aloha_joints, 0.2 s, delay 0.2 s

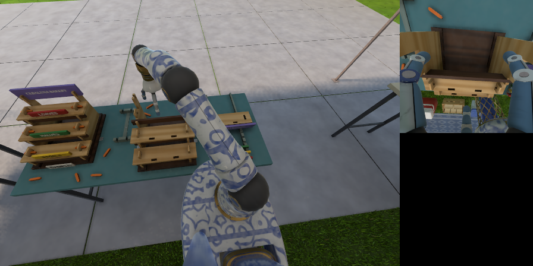R joints -33 54 -7 58 8 71 142, 534 302 261, 0 0 -100, -44 -90 0, 142, tips 0 -78 147, 69 40 147, -80 47 141. Torso joints 593. Base. Head -7 60. Camera -61 143 847, 53 -6 -85, -12 -99 0
[-0.579, 0.937, -0.127, 1.008, 0.135, 1.240, 2.479, 1.00, 0.000, -0.078, 0.147, 0.069, 0.040, 0.147, -0.080, 0.047, 0.141, 0.593, 0.000, 0.000, 0.000, -0.122, 1.052]

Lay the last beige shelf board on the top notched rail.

[-0.510, 0.827, -0.148, 1.111, 0.135, 1.252, 2.396, 1.00, 0.000, -0.082, 0.147, 0.071, 0.041, 0.147, -0.071, 0.041, 0.147, 0.593, 0.000, 0.000, 0.000, -0.122, 1.052]
